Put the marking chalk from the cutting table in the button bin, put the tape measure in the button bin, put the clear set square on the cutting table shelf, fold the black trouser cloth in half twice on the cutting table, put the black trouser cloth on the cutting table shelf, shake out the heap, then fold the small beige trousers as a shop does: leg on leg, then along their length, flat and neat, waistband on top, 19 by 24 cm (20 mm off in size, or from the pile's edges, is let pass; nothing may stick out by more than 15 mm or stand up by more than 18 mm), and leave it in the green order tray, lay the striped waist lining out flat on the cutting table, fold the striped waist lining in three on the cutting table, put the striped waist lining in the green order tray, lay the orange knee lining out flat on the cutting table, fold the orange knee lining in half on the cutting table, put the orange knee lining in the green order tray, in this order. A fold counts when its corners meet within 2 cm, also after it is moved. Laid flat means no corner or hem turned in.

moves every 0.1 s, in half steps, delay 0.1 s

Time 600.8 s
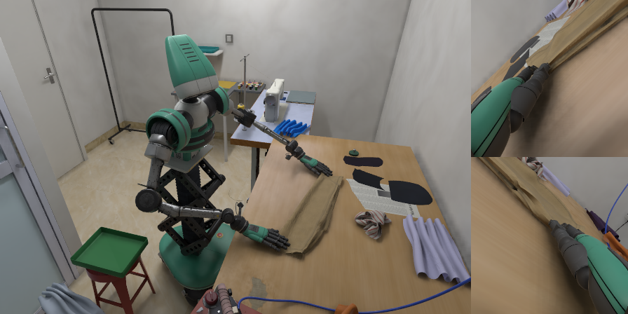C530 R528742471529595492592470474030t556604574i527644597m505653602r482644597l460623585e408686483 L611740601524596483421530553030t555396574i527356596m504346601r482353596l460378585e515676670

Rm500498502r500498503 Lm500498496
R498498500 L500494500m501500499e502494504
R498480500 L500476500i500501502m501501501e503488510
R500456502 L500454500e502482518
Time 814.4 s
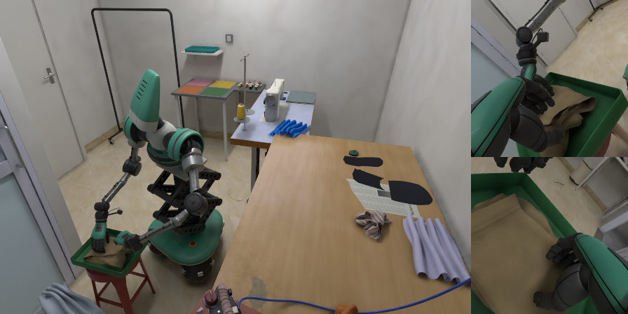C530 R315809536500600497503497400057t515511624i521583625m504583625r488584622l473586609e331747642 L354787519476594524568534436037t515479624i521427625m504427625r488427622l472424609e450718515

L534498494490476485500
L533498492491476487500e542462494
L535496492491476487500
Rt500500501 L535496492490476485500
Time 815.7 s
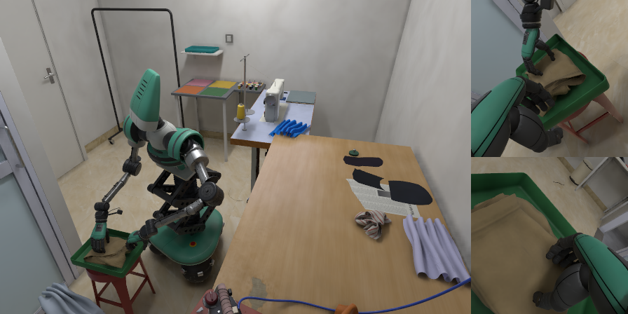C530 R315809536500600497503497400057t515510625i521583625m504583626r488584622l473586609e331746642 L371787515493600503594507465037t515479624i521427625m504427625r488427622l472424609e469702513

Lt506498501i500495500m500499500
Rt500501500 Lt530483498i501481500m500486503r499493501l500499500
Ri499500500 L500500500t549462485i503451489m500462501r499481501l496489498
Lt547444467i505442478m500439490r496449491l492475493
Rt499500500 Lt519437456i504452474m501441480r496438477l490462483
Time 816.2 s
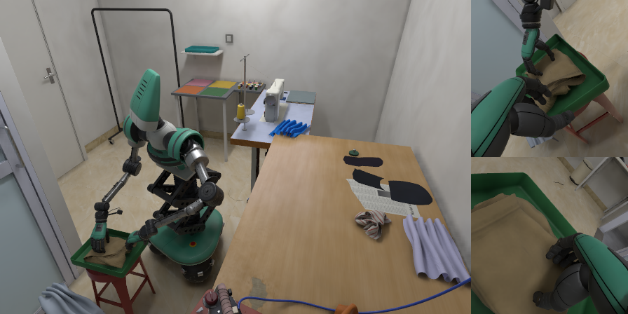C530 R315809536500600497503497400057t515511625i521583625m504583625r488584622l473586609e331746642 L371787515494600503594507465044t554457618i523394622m504401629r487414623l470419609e469702513

Lt491448461i502477482m501460477r496452476l492465479
Lt485471478i501491491m501484488
Lt489488491i500497496m500492492r499493493l498491491
Ri501500500 Lt495497499i500497497m500495495l499497496
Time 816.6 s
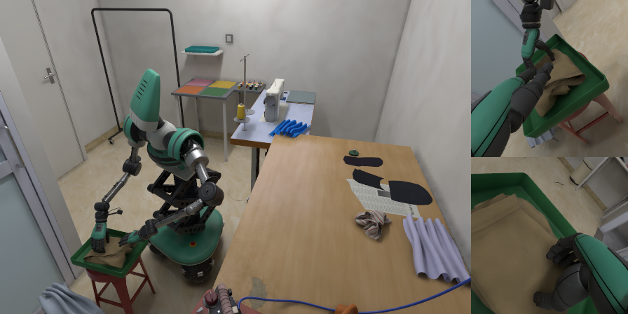C530 R315809536500600497503497400057t515511625i521583625m504583625r488584622l473586609e331746642 L371787515494600503594507465028t560399575i526359600m505351607r482358600l461381589e469702513

Ll499498498
hold
hold
Lt501501500
L498502500500500498500
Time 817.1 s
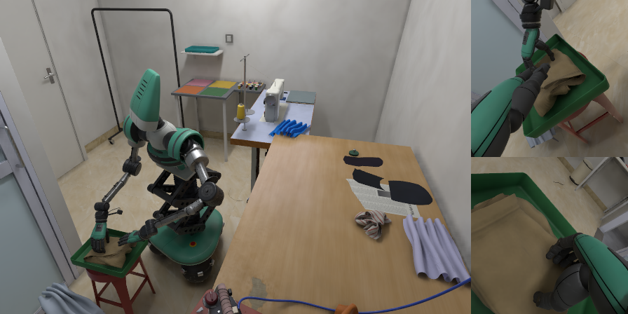C530 R315809536500600497503497400057t515511625i521583625m504583625r488584622l473586609e331746642 L371787515494600503594507465029t555396574i526356597m505347602r482356598l460377585e469702513

Rm500500501 L496508500497500494500t500501500
L492514503495500490500t499500500
Ri500500501 L488520503495500486500t499499500
Rt500500499 L486524503494500483500
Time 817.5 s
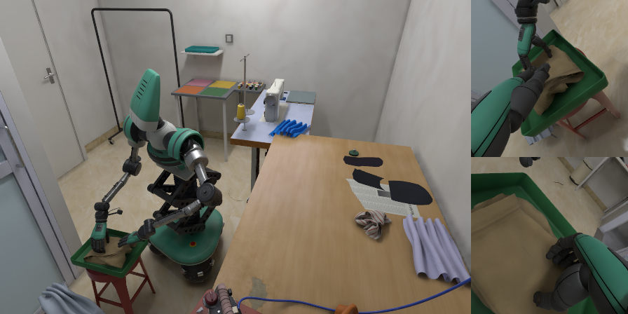C530 R315809536500600497503497400057t515511625i521583625m504583626r488584622l473586609e331746642 L370789515499600500594501465030t555397574i526356597m505347602r482355598l460377585e467703513

L486526503492500481500
L488526501492500483500
Rm500500499 L494528501t501500500
Ri500500499 L502530500
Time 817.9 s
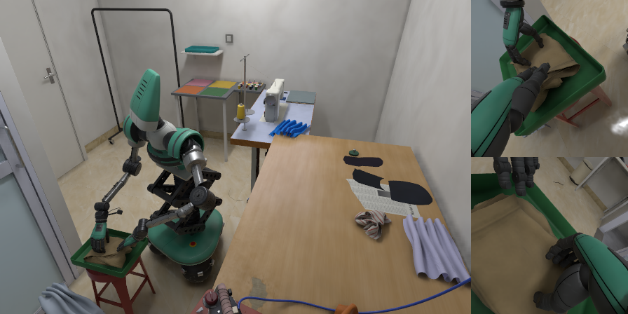C530 R315809536500600497503497400057t515511624i521583626m504583626r488584622l473586609e331746642 L368795515512599496593488466029t555396574i526356597m505347602r482355598l460377585e459706511

Rt501500501 L504530500
L502530498t497499500
Ri500501500 L502530498
L502528500
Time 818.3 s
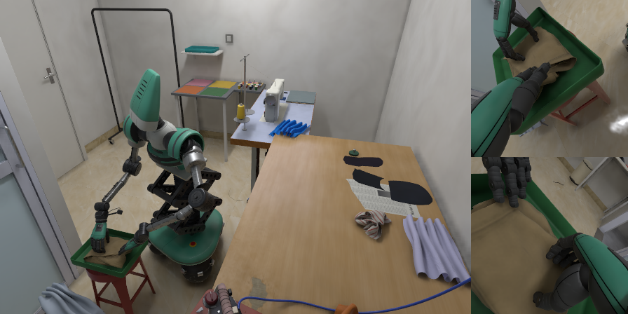C530 R315809536500600497503497400057t515510624i521583625m504583625r488584622l473586609e331746642 L369801515512599496593488466030t557396574i526356597m505347602r482355598l460377585e457709512

L502522498t501501500
Rm500501500 L502516498t502501500
hold
Rt500501500
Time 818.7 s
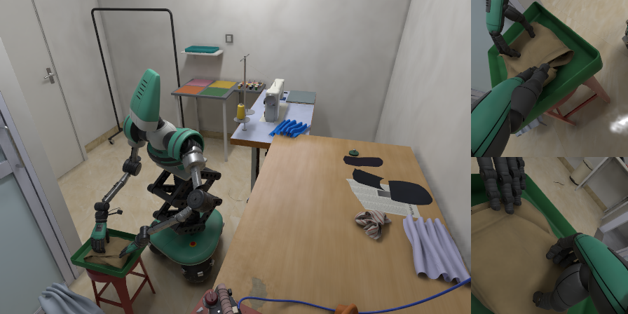C530 R315809536500600497503497400058t515511624i521583625m504583625r488584622l473586609e331746642 L369806515511599496593488466029t555396574i526356597m505346602r482355598l460377585e456711513

Rm500500501
L500500500
Ri499500500
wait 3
L500504500
Rt499500500i501500500 L502510498
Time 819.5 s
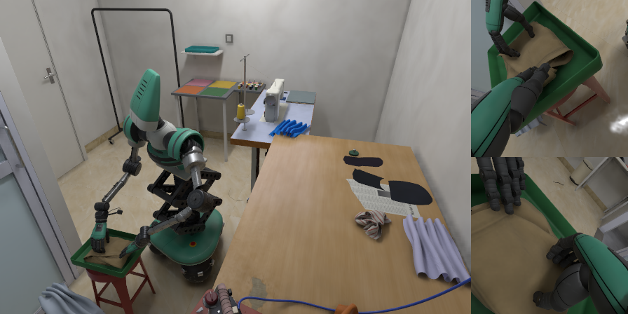C530 R315809536500600497503497400057t515511624i520583625m504583626r488584622l473586609e331746642 L369806515511599495593488466030t556396574i526356597m505346602r482355598l460377585e456712513

L502512498e494500497
L502510498
Rm500500499 L500506498
L500502498
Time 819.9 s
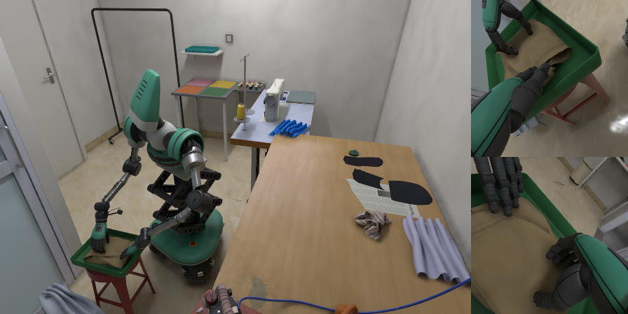C530 R315809536500600497503497400057t515511624i521583625m504583626r488584622l473586609e331747642 L369809514511599496593488466030t556396574i526356597m505346602r482355598l460377585e455712513

hold
Lm499501500
Ri500499500
L500502500
Rt501500500m500500501 L500506500m500501501
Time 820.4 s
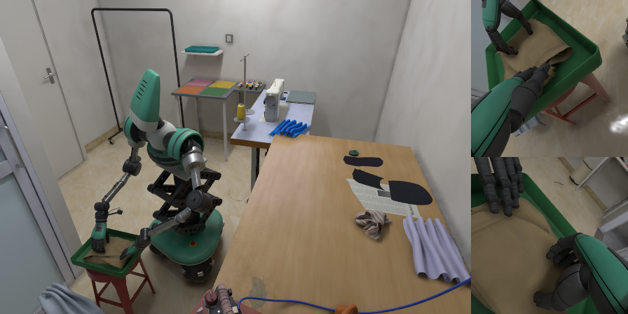C530 R315809536500600497503497400057t515511624i521583625m504583625r488584622l473586609e331747642 L369809514511599496593488466030t556396574i526356597m504346601r482355598l460377585e455712513

L500506500i501500500
hold
Lm500501502
Li500501500
Ri500500501
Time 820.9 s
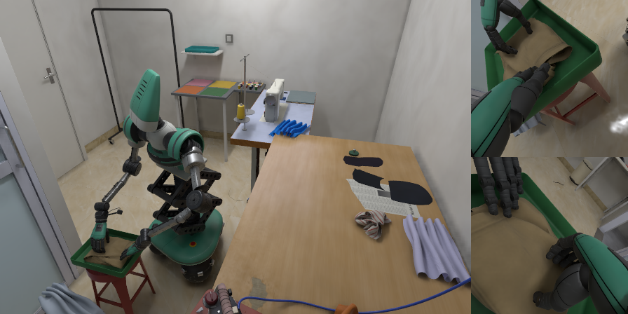C530 R315809536500600497503497400057t515511624i521583625m504583626r488584622l473586609e331747642 L369810514511599496593488466030t556396574i527356597m505346601r482355598l460377585e454712513

L502502500
L502506500
L500508500
hold
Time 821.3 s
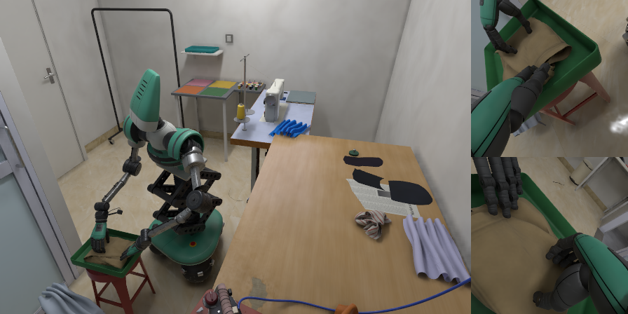C530 R315809536500600497503497400057t515511624i521583626m504583626r488584622l473586609e331747642 L369810514511599496593488466030t556396574i527357596m505346602r482355598l460377585e454713513

Rt499500500
Ri500500499 Lm499502502
hold
Rm500500499
L500496500
L500488498i500500501
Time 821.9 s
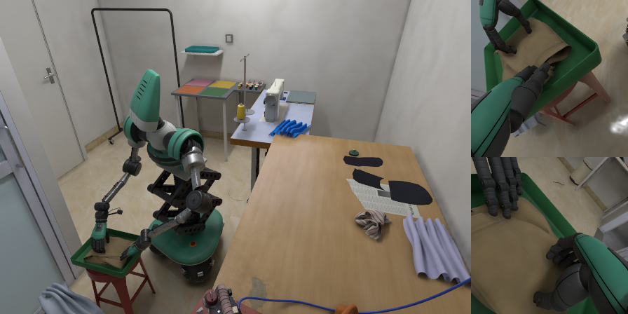C530 R315809536500600497503497400057t515511624i521583625m504583625r488584622l473586609e331747642 L369810514511599496593489466029t556396574i527357596m504347602r482355598l460377585e454713513

L500478498
Rt500499500 L500472496
L500470496
Rm500500501 L497470494m501499499
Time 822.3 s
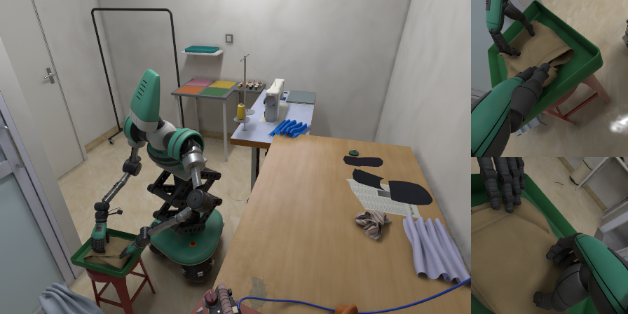C530 R315809536500600497503497400057t515510624i521583625m504583625r488584622l473586609e331747642 L369806514511599495593488466029t556396574i527357597m504348603r482355598l460377585e456711512

L495474488
Rt501500500 L492476483
L492478481
L492478481
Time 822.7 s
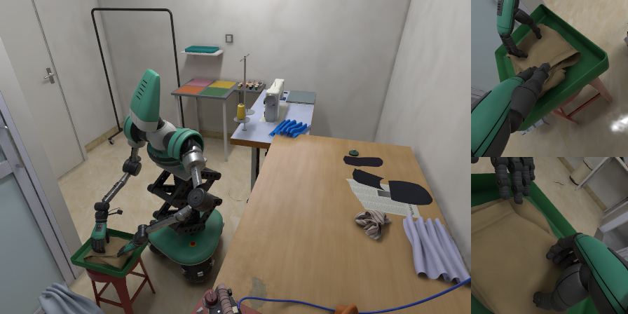C530 R315809536500600497503497400058t515510624i521583625m504583625r488584622l473586609e331747642 L368800511511599496593488466029t556396574i527357597m505347602r482355598l460377585e456709511

L494482485
L497488490
hold
Ri501500500
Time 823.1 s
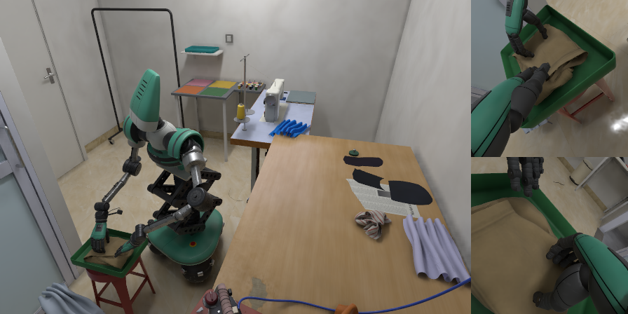C530 R315809536500600497503497400057t515510624i521583625m504583625r488584622l473586609e331747642 L367797508511599496593488466029t556396574i527357597m505347602r482355598l460377585e456708511

hold
Rm500501500
hold
Rt500501500 L498502504500496500500
Ri500500501 L497506506500490500500
L495510511500484500500
L495512513500482500500
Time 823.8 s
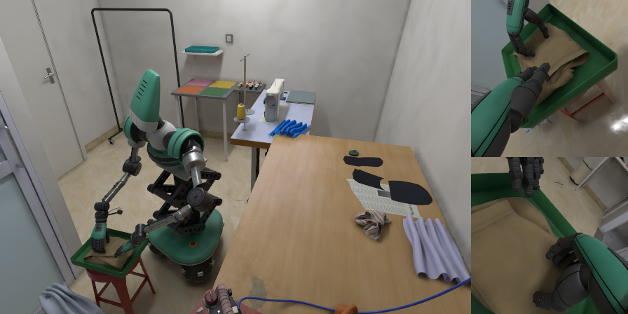C530 R315809536500600497503497400058t515511624i522583625m504583625r488584622l473586609e331747642 L367797509511599496594488468029t556396574i527357597m505347602r482355598l460377585e456708511

Rt499500499 L496514515500480500500
L494514515500480500500
L494514515500480500500
Ri499500499m499500500 L493514513500480500500e496508504
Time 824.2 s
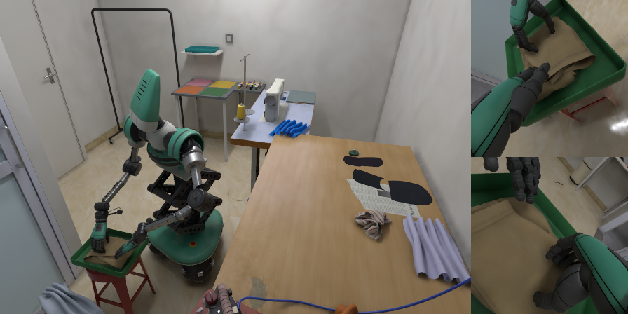C530 R315809536500600497503497400057t515511624i521583626m504583625r488584622l473586609e331747642 L365801512512599498598488483029t556396574i527357597m505347602r482355598l460377585e456710512

L495514511500482500500
Rt500500501 L497514506500488500500
L500518500500494500500
Rm501499500 L499520492
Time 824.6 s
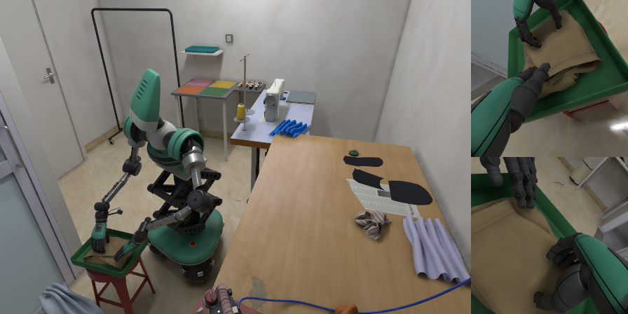C530 R315809536500600497503497400058t515510624i520583625m503583625r488584622l473586609e331746642 L364804514513599499599487495029t556396574i527357597m505347602r482355598l460377585e455712513

Ri501500500 L499518490
L499518492
L501518492
Rt501501500 L501516490
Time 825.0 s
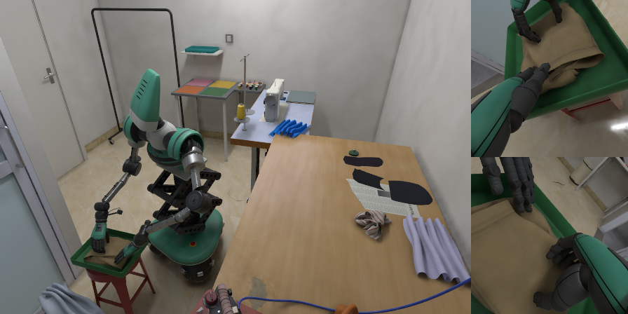C530 R315809536500600497503497400057t515511624i521583625m504583625r488584622l473586609e331746642 L364808512513599499599487496029t556396574i527357597m505347602r482355598l460377585e454714514

L501512490
L501508494
L500504498
Ri500500501
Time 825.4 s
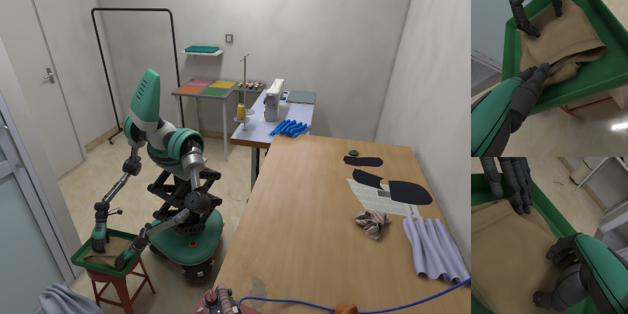C530 R315809536500600497503497400057t515511624i521583625m504583625r488584622l473586609e331746642 L364811510512599499599488496029t556396574i527357597m505347602r482355598l460377585e453715514

Lm499500500
Rm500500499
hold
L502502500
L502504500
Rt499500500i500500499m500500501 L500504500
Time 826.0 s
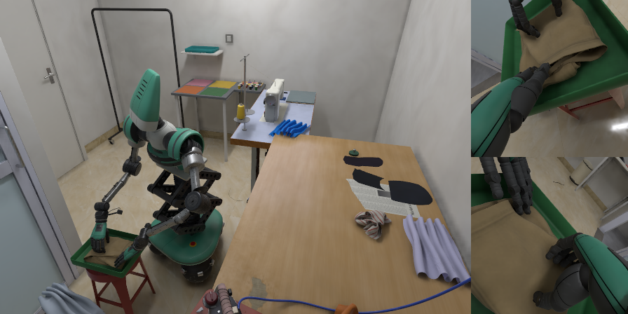C530 R315809536500600497503497400057t515511624i521583626m504583624r488584622l473586609e331746642 L364811510512599499599488496030t556396574i527357597m504346602r482355598l460377585e452715514

L500506500
L500506500
Lm499501501
hold
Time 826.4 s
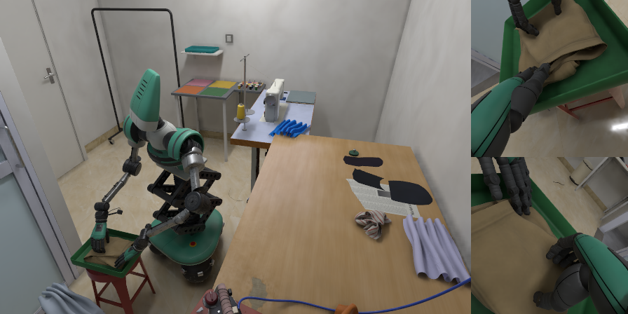C530 R315809536500600497503497400057t515511624i521583625m504583625r488584622l473586609e331746642 L364812510512599499599488496030t556396574i527357597m505346601r482355598l460377585e452715514

hold
Lm499502502
Rt501500500 L500498500
L500492500
L498484500
Ri500500501 L496476502m500501502
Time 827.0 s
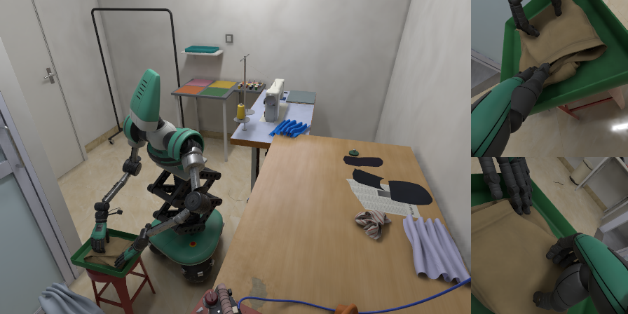C530 R315809536500600497503497400057t515511624i521583625m504583625r488584622l473586609e331746642 L365811510512599499599488496029t556396574i527357597m504347602r482355598l460377585e453715514

L494470505
L496468504m501500500
L492474505m500500499
L485486510500502500500m500499499
